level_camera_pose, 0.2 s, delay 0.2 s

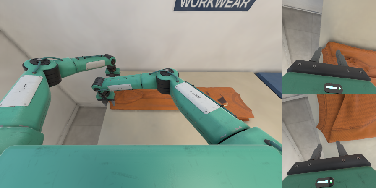R -233 607 366, 1 100 0, 100 -1 0, 50. L -227 605 607, 1 100 0, 100 -1 -1, 50. Base. Head 0 53. Camera 668, 0 80 60, 100 0 0
R442652341501600500600499500050 L443651402501600500600499499050 B500500500 E500500

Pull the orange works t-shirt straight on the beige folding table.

R442657342506600500600494500053 L444657402506600501600494499053
